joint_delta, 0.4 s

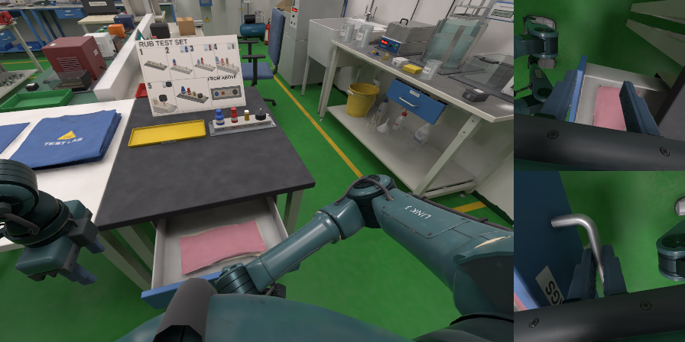R joints 57 17 -110 113 -145 82 17, 285 -16 682, 24 1 -97, -97 -1 -24, 10. L joints 105 61 -116 127 -92 76 -26, 353 240 875, 0 0 -100, 100 0 0, 50. Torso joints 349. Base. Camera 109 -21 1281, 70 -18 -69, -25 -97 0

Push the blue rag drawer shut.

R526492492422400468493497 L500500500500500500499500
